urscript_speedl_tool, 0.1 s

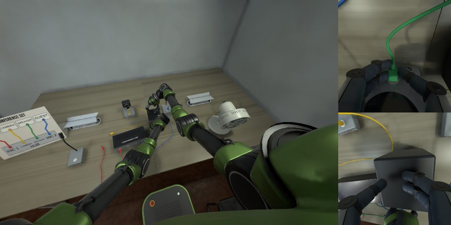R -142 728 605, -23 97 -6, 94 24 25, 26, tips 0 -22 146, 12 21 146, -12 21 146. L -108 861 509, 2 96 29, -99 7 -16, 7, tips 0 12 144, 12 -11 146, -12 -14 147. Base. Camera 1660, 0 78 63, 100 0 0

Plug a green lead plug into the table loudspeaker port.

speedl(in_tool([0.000, 0.000, 0.000, 0.00, 0.00, 0.00]), a=5) # right
rq_move(182) # right
set_thumb([0.000, 0.000, 0.000]) # right
set_index([0.000, 0.000, 0.000]) # right
set_middle([0.000, 0.000, 0.000]) # right
speedl(in_tool([0.000, -0.004, -0.002, 0.00, 0.00, 0.00]), a=5) # left
rq_move(255) # left
set_thumb([0.000, 0.000, 0.000]) # left
set_index([0.000, 0.000, 0.000]) # left
set_middle([0.000, 0.000, 0.000]) # left
set_base([0.000, 0.000, 0.00])
